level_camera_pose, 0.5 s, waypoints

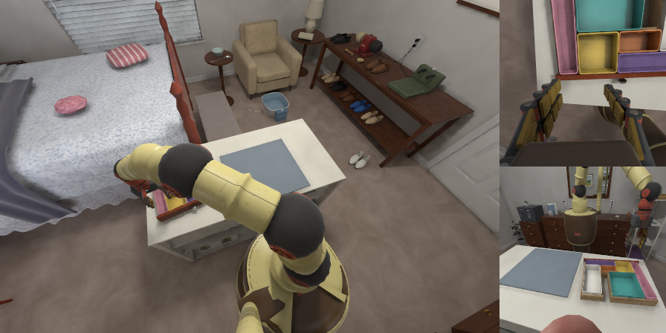R -433 819 344, -1 100 1, 89 0 45, 70. Camera 1022, 0 84 55, 100 0 0
R392705336499600501589500545070

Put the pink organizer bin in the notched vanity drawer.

R392705336500600500589500545070
